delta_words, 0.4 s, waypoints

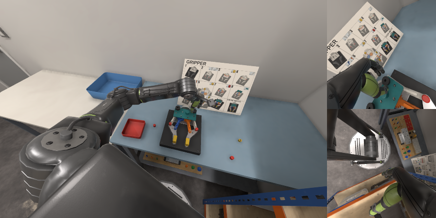R 201 669 -231, 18 76 -63, -23 65 72, 96, tips 15 -12 123, 21 106 124, 4 106 125, -13 107 122, -28 104 102. L 179 465 409, 1 100 0, -69 1 -72, 36, tips 15 -21 125, 24 -73 125, 6 -73 125, -10 -40 66, -21 -39 60. Base. Head 33 49. Camera 1425, 0 76 65, 100 0 0

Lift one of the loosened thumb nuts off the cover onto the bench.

R right 0 L left 1 down 14 tipaway 0 close 1t501499500i500500500m500500500r500500500l501500500 B500500500 E500500
